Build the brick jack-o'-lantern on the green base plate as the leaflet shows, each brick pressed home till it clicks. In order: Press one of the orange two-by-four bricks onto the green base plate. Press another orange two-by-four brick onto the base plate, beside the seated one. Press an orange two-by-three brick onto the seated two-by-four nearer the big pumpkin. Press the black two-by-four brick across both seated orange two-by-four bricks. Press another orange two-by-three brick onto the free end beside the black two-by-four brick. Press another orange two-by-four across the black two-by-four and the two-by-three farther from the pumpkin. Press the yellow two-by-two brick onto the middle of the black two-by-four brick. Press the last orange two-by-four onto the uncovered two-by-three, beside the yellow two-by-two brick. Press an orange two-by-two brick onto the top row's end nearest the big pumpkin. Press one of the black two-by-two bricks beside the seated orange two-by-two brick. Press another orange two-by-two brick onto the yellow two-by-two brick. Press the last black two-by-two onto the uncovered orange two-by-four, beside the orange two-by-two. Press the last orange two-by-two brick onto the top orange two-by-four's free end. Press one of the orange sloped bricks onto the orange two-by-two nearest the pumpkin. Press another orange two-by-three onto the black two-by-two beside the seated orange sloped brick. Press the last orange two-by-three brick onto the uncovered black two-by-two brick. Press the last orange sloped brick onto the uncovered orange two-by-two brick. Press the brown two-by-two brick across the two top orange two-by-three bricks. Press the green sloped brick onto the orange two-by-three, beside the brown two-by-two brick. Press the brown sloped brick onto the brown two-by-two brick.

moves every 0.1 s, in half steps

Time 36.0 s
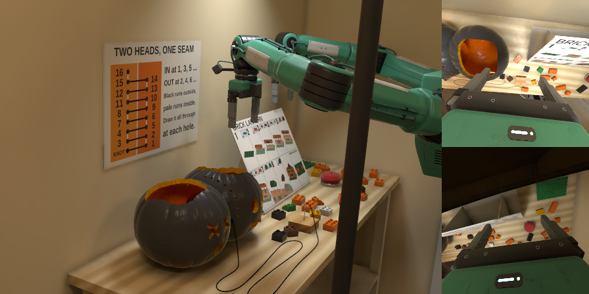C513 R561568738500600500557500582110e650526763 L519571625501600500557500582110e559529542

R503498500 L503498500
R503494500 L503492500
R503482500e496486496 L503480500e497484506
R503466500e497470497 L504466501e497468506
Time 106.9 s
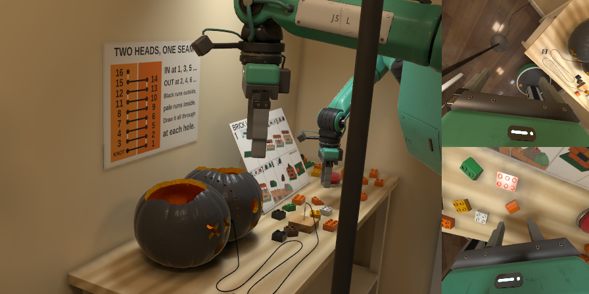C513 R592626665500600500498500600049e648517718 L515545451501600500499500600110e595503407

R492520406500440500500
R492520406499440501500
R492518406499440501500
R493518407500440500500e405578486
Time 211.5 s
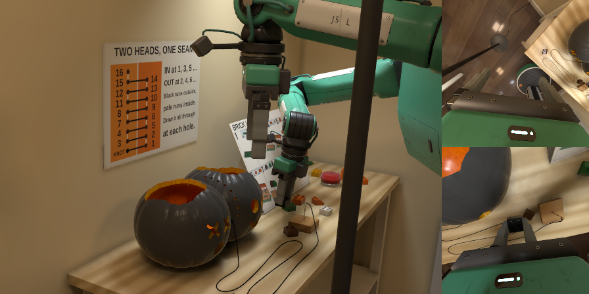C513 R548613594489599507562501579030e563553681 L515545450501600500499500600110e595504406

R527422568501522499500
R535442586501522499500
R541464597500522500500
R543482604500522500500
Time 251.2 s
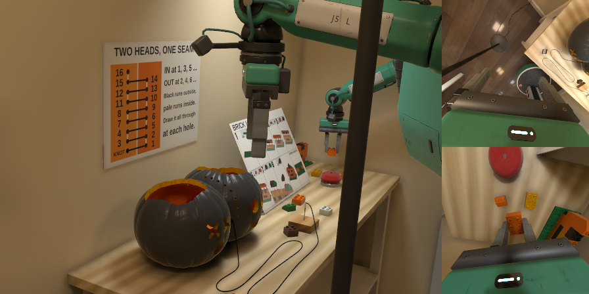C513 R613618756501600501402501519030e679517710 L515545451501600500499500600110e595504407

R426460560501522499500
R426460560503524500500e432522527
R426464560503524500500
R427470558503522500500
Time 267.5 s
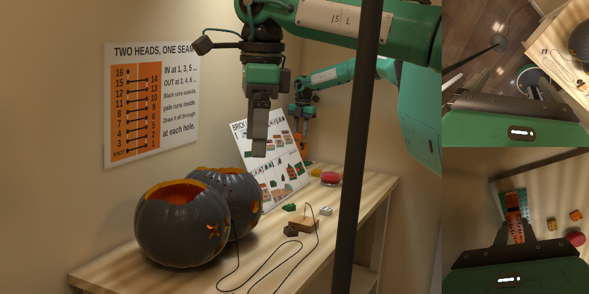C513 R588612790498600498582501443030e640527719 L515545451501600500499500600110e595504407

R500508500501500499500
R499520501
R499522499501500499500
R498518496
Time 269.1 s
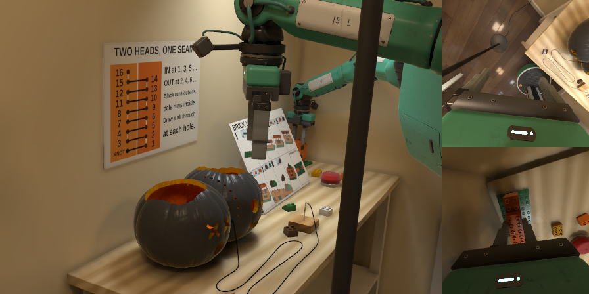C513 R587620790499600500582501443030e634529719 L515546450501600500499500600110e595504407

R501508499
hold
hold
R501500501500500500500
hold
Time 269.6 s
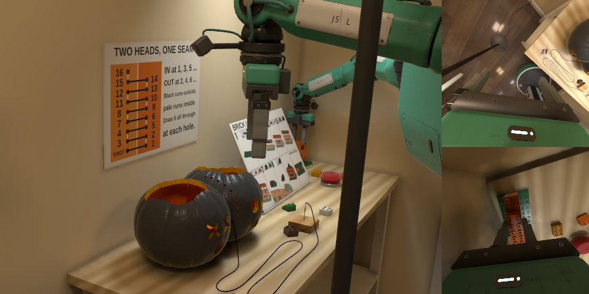C513 R587620791499600500582501442030e635529719 L515545451501600500499500600110e595504407

hold
hold
R501498499
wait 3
R501498499500500500519
hold
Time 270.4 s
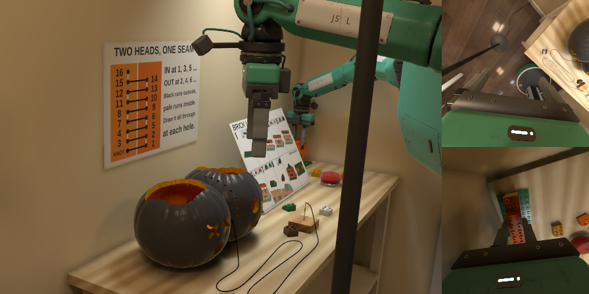C513 R587620791499600500582501443036e635529719 L515545451501600500499500600110e595504407

hold
hold
hold
R503496497
R503498494
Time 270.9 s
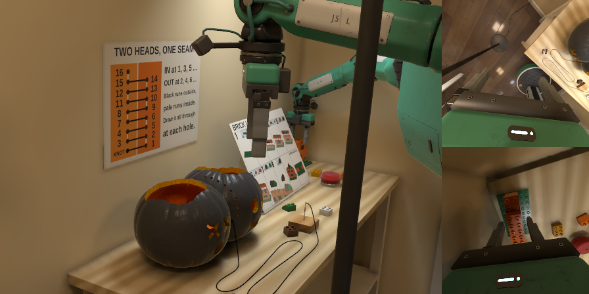C513 R587620791499600500582501443049e635529719 L515545451501600500499500600110e595504407

R503486494
R503464497
R514450485499496499500
R527444465499490499500
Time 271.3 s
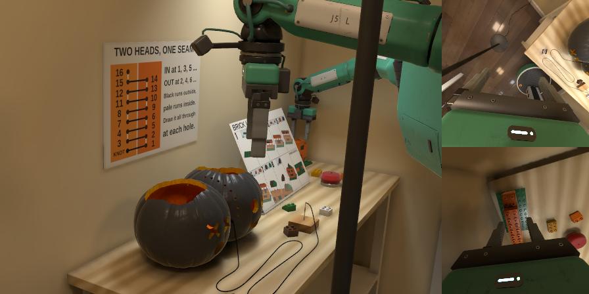C513 R589612788500600499583500445049e640526719 L515545451501600500499500600110e595504407

R543460444500486500500
R556492430501482501500
R562520424500482500500e588476481
R559534424497482500500
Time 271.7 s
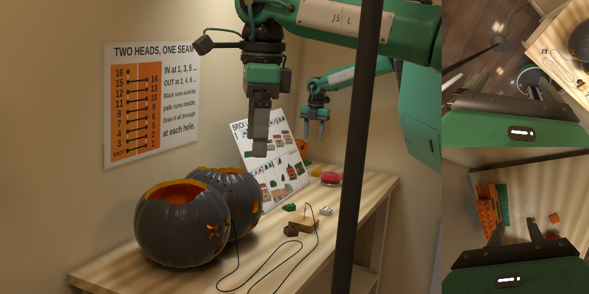C513 R601612773500600500590500456049e661520716 L515545451501600500499500600110e595504407

R558540425497482500500
R559542427500484500500
R559542427500484500500
R558542428499482501500e544490481
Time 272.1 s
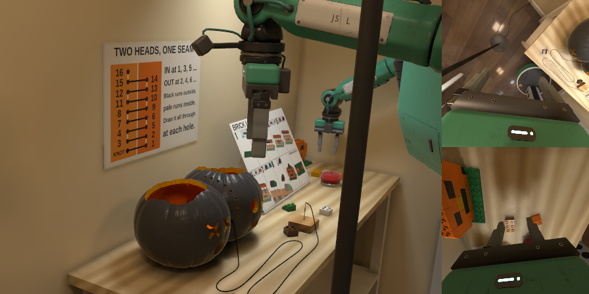C513 R613622757500600500595500468049e674515712 L515545451501600500499500600110e595504407

R552542434499482501500e537494483
R546540441500482500500e525492488
R538536453499482499500e515496492
R527530468499484499500e510500495
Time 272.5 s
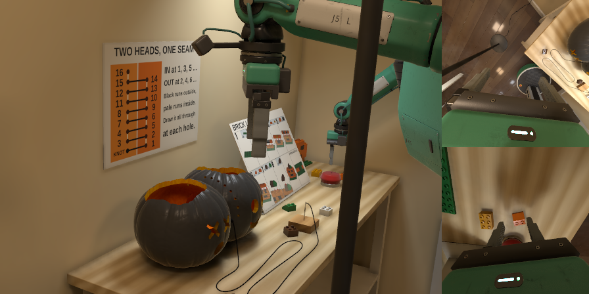C513 R622631746500600500598500481049e680513709 L515545451501600500499500600110e595504407

R516520482500488500500
R507508493
hold
hold
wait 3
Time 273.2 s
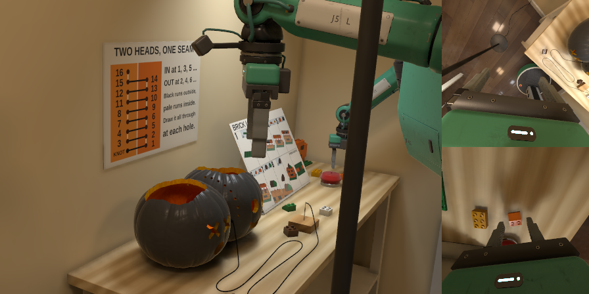C513 R623633745499600500599501485049e681514708 L515545451501600500499500600110e595504407

hold
R500510497
R497522494500502500500
R498530496
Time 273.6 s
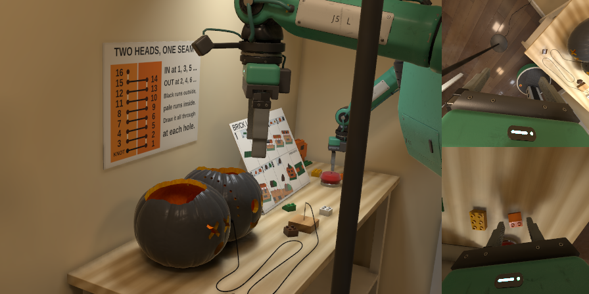C513 R623636744500600500599500484049e679515709 L515545451501600500499500600110e595504407

R500530497
R501522499
R501512499
R503504500
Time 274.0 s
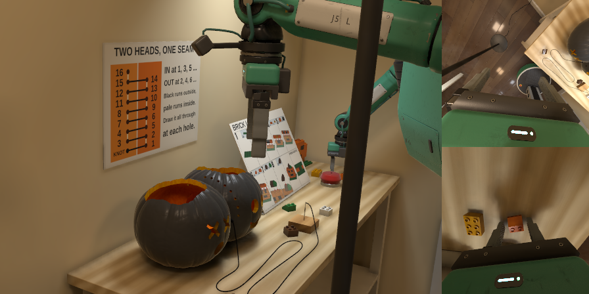C513 R623641744500600500599500484049e676517711 L515545451501600500499500600110e595504407

hold
R501498499
R501498499500500500460
R501498499500500500460
R501498499500500500460
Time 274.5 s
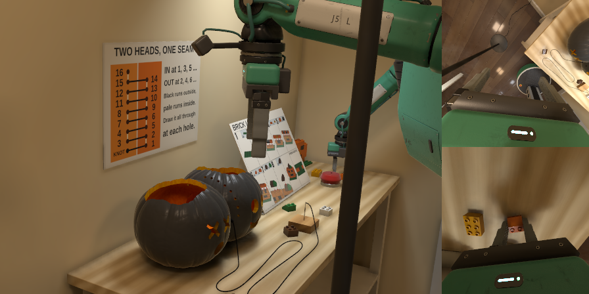C513 R623641744500600500599500484031e676517711 L515545451501600500499500600110e595504407

R501498499500500500490
R501498499500500500490
R501498499500500500490
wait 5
R501492501
R501482501
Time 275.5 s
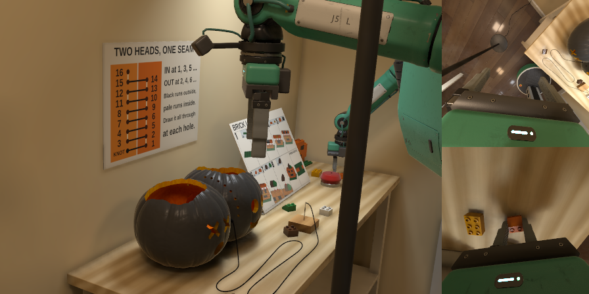C513 R622640744500600500599500484030e676516711 L515545451501600500499500600110e595504407

R497470506
R492460517e514498494
R480452539500506500500
R470448559499512501500
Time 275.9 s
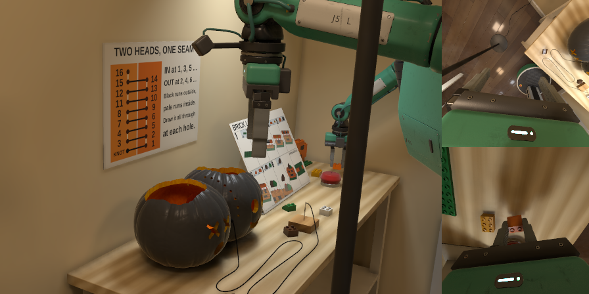C513 R619630750500600499598500481030e678516710 L515545451501600500499500600110e595504407

R465448574499516501500
R461448578500516500500
R459450580500516500500e461516516
R459452580500518500500e453524519
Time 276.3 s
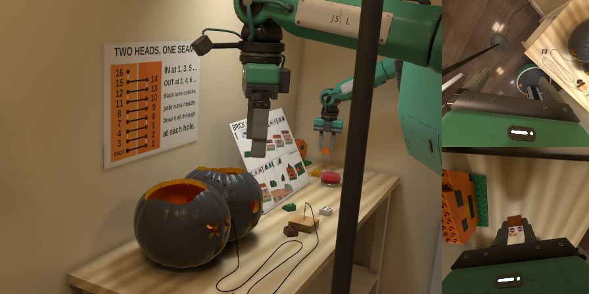C513 R610620768499600498595500469030e671518713 L515545451501600500499500600110e595504407

R458452581500518500500
R458452581500518500500
R460456582501516501500
R461464581501516501500
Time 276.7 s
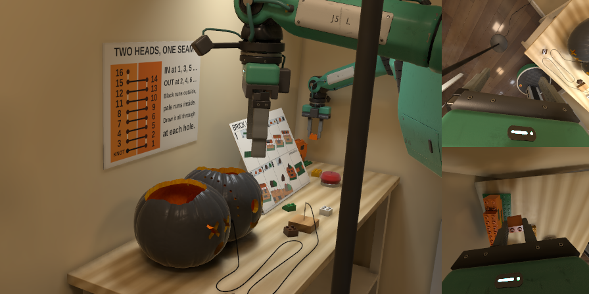C513 R601610786498600497590500456030e656523717 L515545451501600500499500600110e595504407

R464478575500516500500
R466494567500518500500
R476512546500518500500
R490524523503514500500
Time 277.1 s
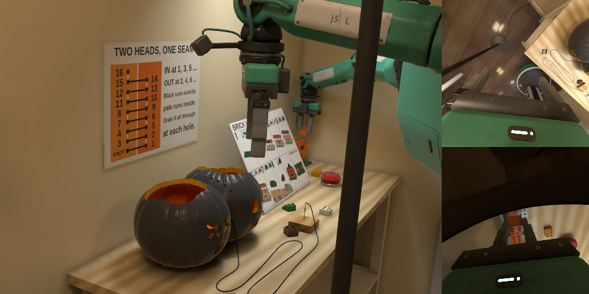C513 R594610799498600496584500445030e633529719 L515545451501600500499500600110e595504407

R499518510503508500500
hold
hold
hold
hold
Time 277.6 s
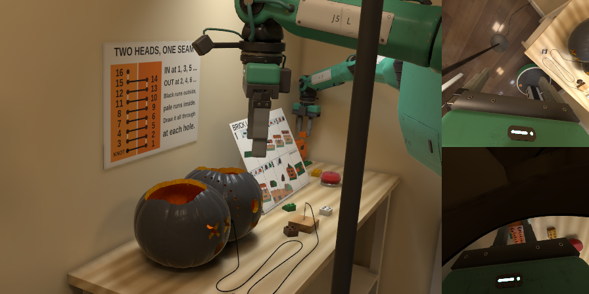C513 R594612800498600497582500443030e629531719 L515545451501600500499500600110e595504407

hold
hold
R503496497
hold
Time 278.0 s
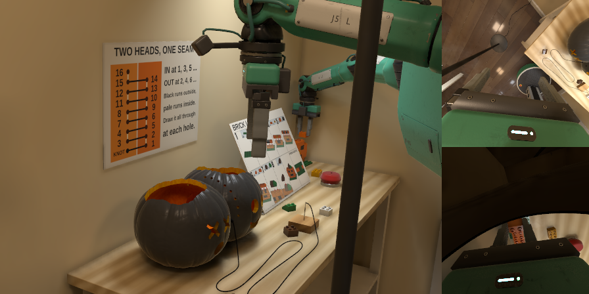C513 R594612800498600497582500443030e629531719 L515545451501600500499500600110e595504407

R500502497
R499514499501500499500
R499522499503500497500
R500522497
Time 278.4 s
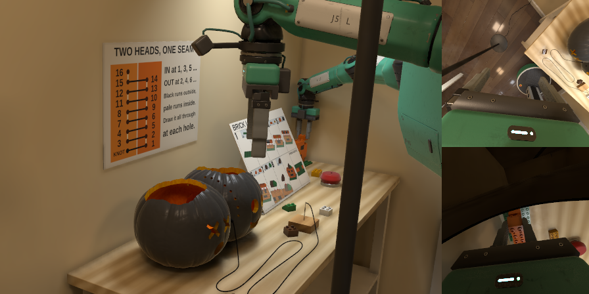C513 R593616800499600498582500443030e627533718 L515545451501600500499500600110e595504407

R498516496
R500510497
R501506496
R501504496
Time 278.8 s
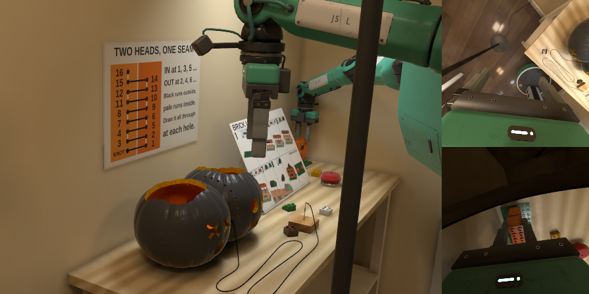C513 R593619800499600498582500443030e626534718 L515545451501600500499500600110e595504407

R501506496
R501512499
R501518499500500500500
R501524499
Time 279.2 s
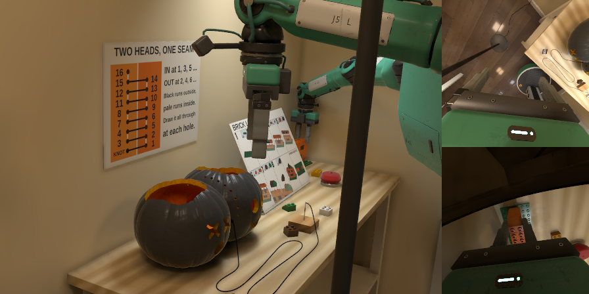C513 R593620799499600499582500443030e624536718 L515545450501600500499500600110e595504407

R500524497
hold
R500522497
R500514497
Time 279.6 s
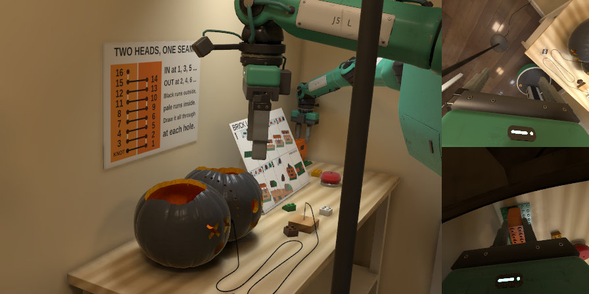C513 R593620799499600499582501443030e623536718 L515546450501600500499500600110e595504407

R501512496
hold
hold
hold
R501500501500500500500
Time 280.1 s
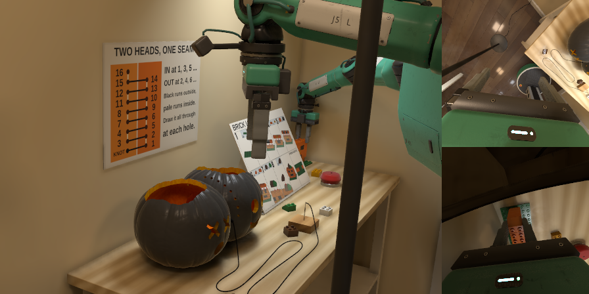C513 R593620799499600499582501443030e625535718 L515545450501600500499500600110e595504407

hold
hold
hold
R501498499
hold
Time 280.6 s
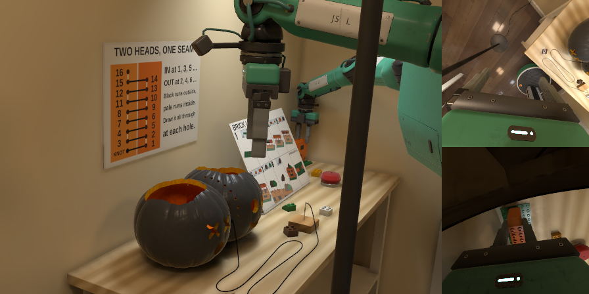C513 R593620800499600499582501443030e625535718 L515545451501600500499500600110e595504407

hold
hold
hold
R501498499500500500519
hold
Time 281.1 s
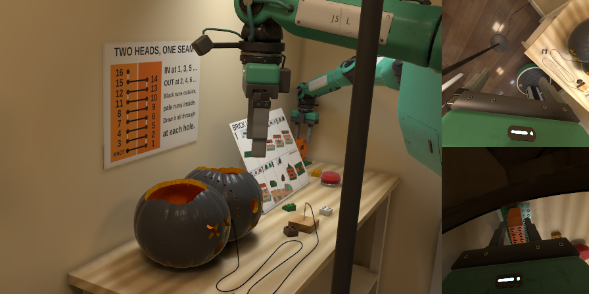C513 R593620800499600499582501443050e625535718 L515545451501600500499500600110e595504407

hold
R503496497
hold
R503498494
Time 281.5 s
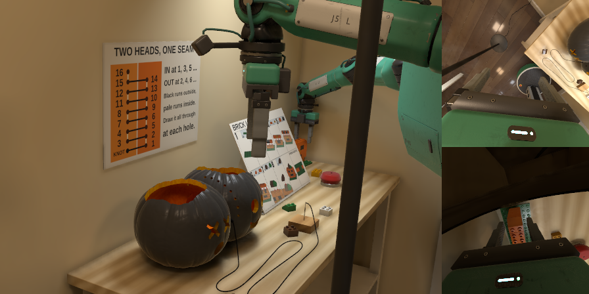C513 R593620800499600499582501443049e625535718 L515545451501600500499500600110e595504407

R501490493
R503468494
R504446484497498500500
R501428460497494500500
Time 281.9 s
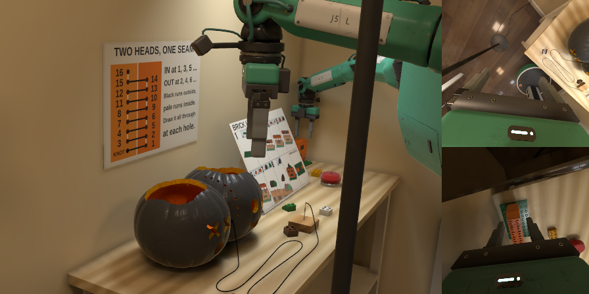C513 R593612797499600498583500444049e632530719 L515545451501600500499500600110e595504407

R500430435500490500495
R501444414501488501500
R500466397501488501500
R498484390500488500500
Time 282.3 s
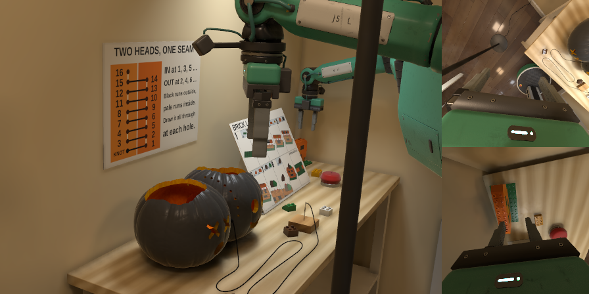C513 R593602778499600500587501451044e656522717 L515545451501600500499500600110e595504407

R498494387497488500500e569482482
R498498387497488500500e556488483
R499500385497488500500e547486484
R501500384497488500500e538484486
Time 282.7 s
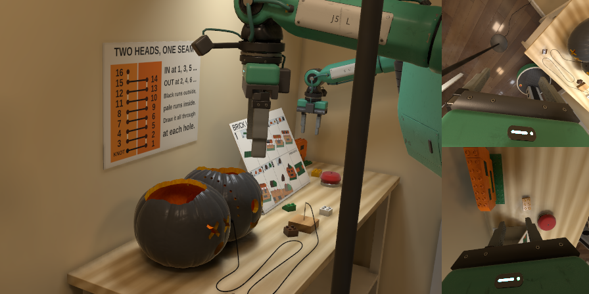C513 R592601753499600500591501460044e670518713 L515545451501600500499500600110e595504407

R499500385497488500500e531488487
R499502385499488499500e524488489
R499502385499488499500e519488491
R501502387497488500500e512490492
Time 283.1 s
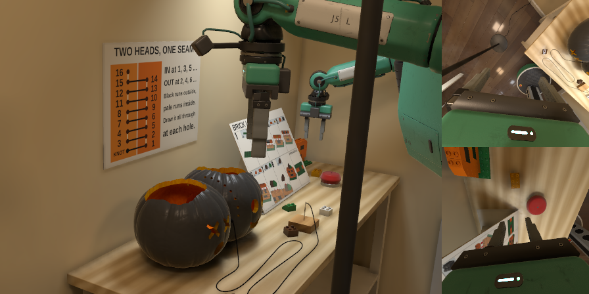C513 R591601729499600500595501468044e677515710 L515545451501600500499500600110e595504407

R498502387497486500500e510494495
R497500388497488500500e501498499
R492500387497488500500e492498503
R487502387499488499500e476502511
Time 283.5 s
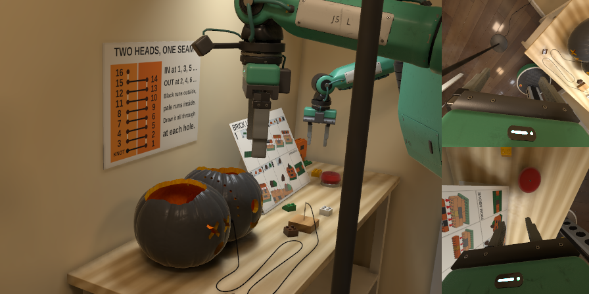C513 R590602704499600499597501478044e678514710 L515545451501600500499500600110e595504407

R483500389499488499500e464508516
R480500392500488500500e453512519
R477500392500488500500e443516524
R471498392497488500500e427524526
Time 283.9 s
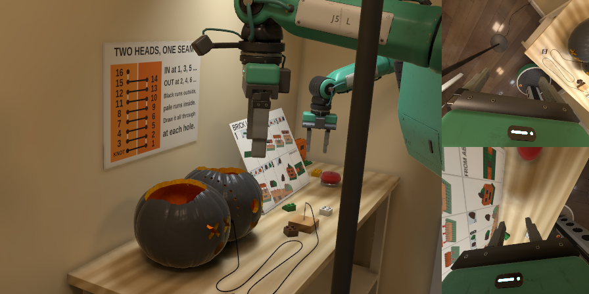C513 R585602680500600500599500486044e668516714 L515545451501600500499500600110e595504407

R467500394497488500500e413530526
R466500395499488501500e400534523
R463500395500488500500
R463498395500488500500
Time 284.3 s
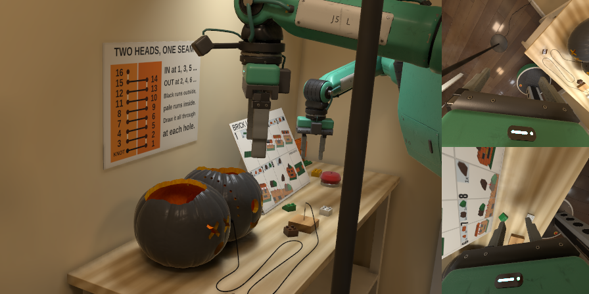C513 R577602657500600500600500496044e646524719 L515545451501600500499500600110e595504407

R463498395499488501500
R463498395499488501500
R463500395499488499500
R463500395500488500500e353538465
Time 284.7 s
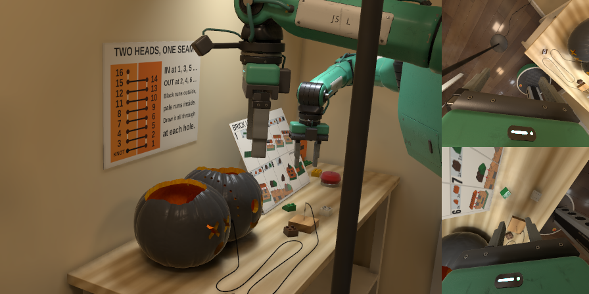C513 R568602634500600499600500505044e616534717 L515545451501600500499500600110e595504407

R463500395500488500500
R462502397499488501500
R465516400499488501500
R466532404500488500500
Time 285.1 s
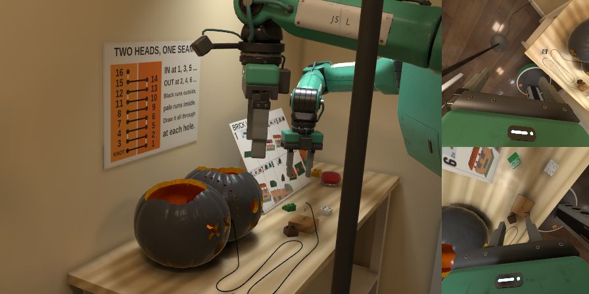C513 R560604612500600500599500514044e586542704 L515545451501600500499500600110e595504407

R471552416500488500500
R477574433499488501500e439548439
R487588455499488501500e463544455
R493590478499486501500
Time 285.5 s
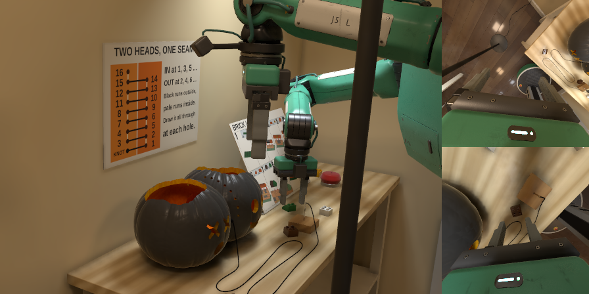C513 R555621598500600500597500523044e571552690 L515545450501600500499500600110e595504407

R498578490499486501500
R501560499499488501500
R503538503499492501500
R502516504500496500500
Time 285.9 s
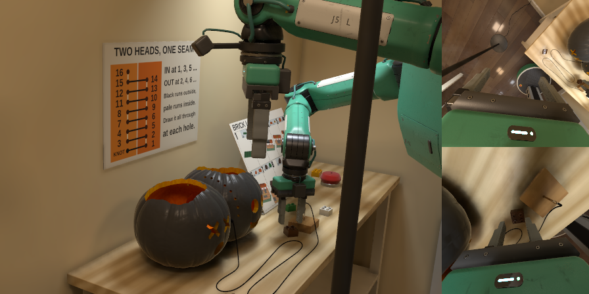C513 R554633598500600500595501531044e571559687 L515545450501600500499500600110e595504407

hold
hold
hold
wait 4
R507508507
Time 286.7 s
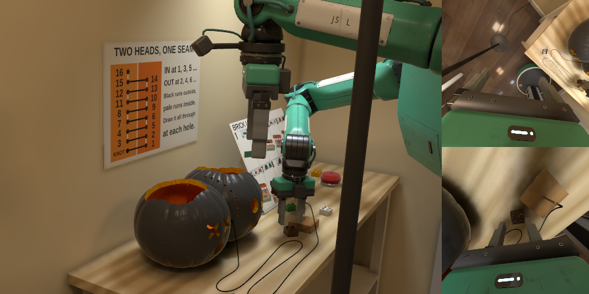C513 R554633598500600500595500531044e571559687 L515545450501600500499500600110e595504407

R510518509
R507524507
R503528503
R501524501
